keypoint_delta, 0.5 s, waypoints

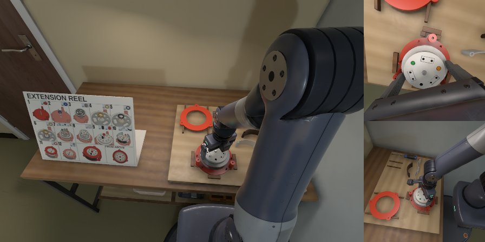R 138 637 351, -2 100 2, 91 0 42, 107. Base. Camera 1511, 0 78 62, 100 0 0

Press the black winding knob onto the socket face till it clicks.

R528467506540499502472500457 B500500500
